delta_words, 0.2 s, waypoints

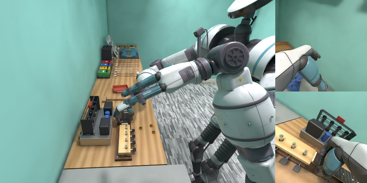R -67 687 818, 2 100 -1, -100 2 -7, 40, tips 22 26 154, 30 86 155, 6 87 154. L 20 233 438, -70 56 44, 56 5 83, 119, tips 21 14 152, 30 -130 154, 6 -130 154. Base. Camera 738, 1 49 87, 100 -3 0

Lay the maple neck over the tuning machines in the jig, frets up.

R up 1 tipaway 0 open 3t500498500i500503500m500503500 L right 0 B500500500
